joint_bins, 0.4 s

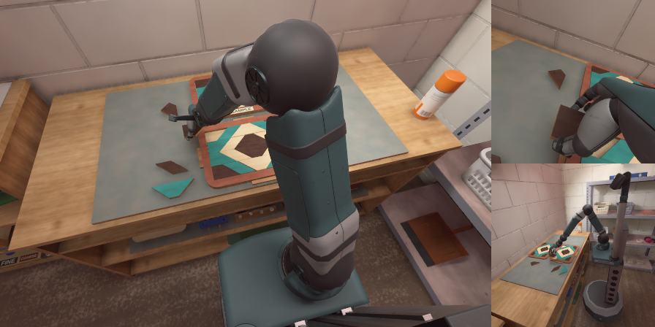R joints -22 23 120 -3 37, 562 234 110, 2 40 -92, 99 -12 -3, 34, tips 16 14 124, 15 81 125, 6 45 62. Torso joints 620. Base. Head -13 57. Camera 8 158 712, 53 -12 -84, -22 -98 0

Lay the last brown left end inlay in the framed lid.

152 143 123 126 113 49 128 128 128 128 128 128 128 128 128 128 128 128 128 128 128
